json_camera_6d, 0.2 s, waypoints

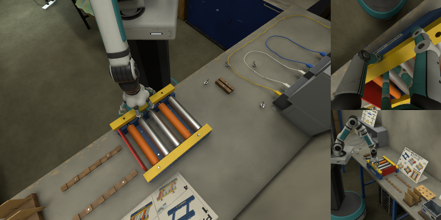R -108 -11 697, 8 44 89, 60 70 -40, 33, tips 0 -25 146, 89 -29 145, 15 19 146, -14 20 146, -96 -31 142. Camera 721, -7 -44 -90
{"arm": {"position": [-0.108, -0.011, 0.697], "rotation": [0.799, -0.564, 0.210, 0.596, 0.696, -0.400], "gripper": 0.033, "thumb": [0.000, -0.025, 0.146], "index": [0.089, -0.029, 0.145], "middle": [0.015, 0.019, 0.146], "ring": [-0.014, 0.020, 0.146], "little": [-0.096, -0.031, 0.142]}}

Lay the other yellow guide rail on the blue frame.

{"arm": {"position": [-0.106, 0.000, 0.718], "rotation": [0.793, -0.569, 0.216, 0.603, 0.690, -0.400], "gripper": 0.019, "thumb": [0.000, -0.010, 0.139], "index": [0.090, -0.030, 0.145], "middle": [0.014, 0.006, 0.141], "ring": [-0.013, 0.010, 0.142], "little": [-0.096, -0.031, 0.142]}}
